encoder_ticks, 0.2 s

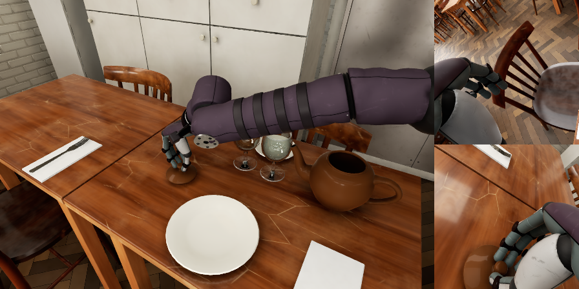R joints 16 63 -28 41 -18 37 42, 733 -640 781, 1 0 -100, 57 -82 0, 14, tips 15 27 140, 21 56 142, 4 57 141, -13 56 136, -27 57 121. L joints -86 47 -55 95 -3 38 42, 559 -113 1000, 0 0 -100, -100 0 0, 114, tips 15 24 137, 21 -109 141, 4 -109 141, -13 -110 136, -28 -111 118. Torso joints 415. Camera 753 -88 1238, -18 -79 -59, -97 23 -1
2227,2768,1729,2518,1844,2468,2525,14,15,27,140,21,56,142,4,57,141,-13,56,136,-27,57,121,1072,2584,1419,3129,2016,2477,2524,114,15,24,137,21,-109,141,4,-109,141,-13,-110,136,-28,-111,118,415

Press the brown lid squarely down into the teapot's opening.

2199,2722,1710,2568,1848,2474,2528,0,15,29,139,21,54,141,4,53,140,-12,51,136,-27,52,121,1071,2583,1419,3129,2016,2477,2524,114,15,24,137,21,-109,141,4,-109,141,-13,-110,136,-28,-111,118,415
